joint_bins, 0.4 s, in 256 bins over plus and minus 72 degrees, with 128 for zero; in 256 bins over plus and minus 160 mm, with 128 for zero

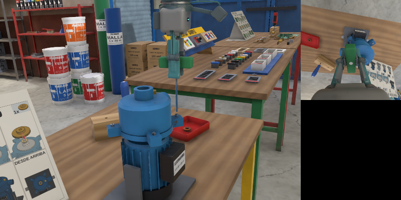R joints -9 104 141 141 1 -103 -2, 765 113 313, 1 2 -100, -19 98 2, 20. Torso joints 613. Base. Camera 490 680 451, 50 -81 -31, -86 -51 -5

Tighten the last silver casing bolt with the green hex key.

128 128 130 130 128 126 39 31 128 128 128 128
